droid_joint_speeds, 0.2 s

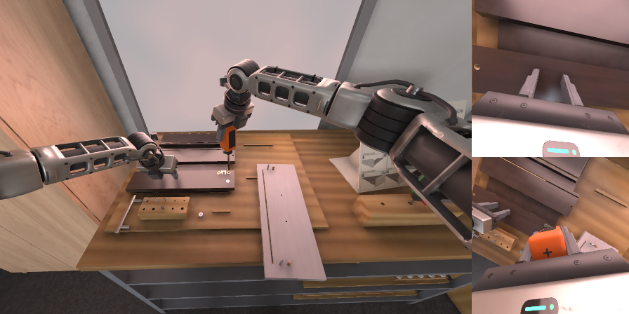R joints 87 14 -86 63 81 -71 15, 606 -27 215, 30 21 -93, 57 -82 0, 42. L joints 77 31 -102 70 -108 52 -140, 596 192 54, 36 -5 -93, -14 -99 0, 44. Torso joints 481. Base. Camera 120 -9 542, 75 -7 -66, -10 -99 0

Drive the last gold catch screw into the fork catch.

[-0.02, -0.01, 0.00, -0.02, -0.01, 0.01, -0.01, 0.71, 0.00, 0.00, 0.00, 0.00, 0.00, 0.00, 0.00, 0.60, 0.000, 0.000, 0.000, 0.00]
